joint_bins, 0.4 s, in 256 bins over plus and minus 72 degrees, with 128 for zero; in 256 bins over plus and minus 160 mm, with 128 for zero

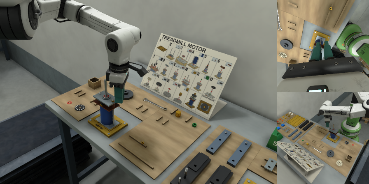R joints -48 83 108 127 -74 -81 156, 623 -74 168, 0 0 -100, -84 -54 0, 14. Torso joints 520. Base. Camera 112 -620 686, 63 56 -55, 68 -73 3

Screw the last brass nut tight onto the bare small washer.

149 113 135 110 141 131 122 51 128 128 128 128
